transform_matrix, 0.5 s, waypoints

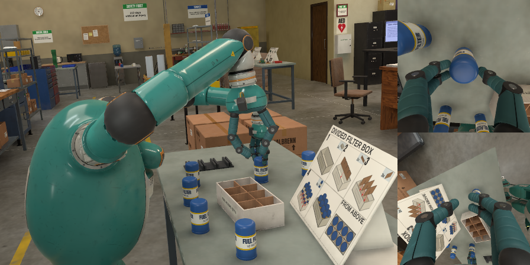R 379 -406 320, 11 -6 -99, -93 33 -13, 17, tips 0 -18 145, 12 16 146, -12 16 146. L 590 217 92, 0 -1 -100, 11 -99 1, 49, tips 0 35 145, 12 -31 146, -12 -31 146. Base. Camera 120 -1267 576, 15 96 -23, 98 -17 -7
right matrix: -0.336 -0.935 0.114 0.379 -0.942 0.331 -0.064 -0.406 0.022 -0.128 -0.991 0.320; gripper: 0.017; thumb: 0.000 -0.018 0.145; index: 0.012 0.016 0.146; middle: -0.012 0.016 0.146
left matrix: 0.994 0.112 0.001 0.590 0.112 -0.994 -0.005 0.217 0.001 0.005 -1.000 0.092; gripper: 0.049; thumb: 0.000 0.035 0.145; index: 0.012 -0.031 0.146; middle: -0.012 -0.031 0.146
base: 0.000 0.000 0.000

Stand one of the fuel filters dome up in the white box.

right matrix: -0.335 -0.935 0.115 0.379 -0.942 0.330 -0.063 -0.406 0.021 -0.129 -0.991 0.320; gripper: 0.018; index: 0.012 0.018 0.146
left matrix: 0.994 0.113 0.002 0.587 0.113 -0.994 0.000 0.209 0.002 0.000 -1.000 0.124; gripper: 0.032; thumb: 0.000 0.016 0.141; index: 0.012 -0.018 0.143; middle: -0.012 -0.018 0.143
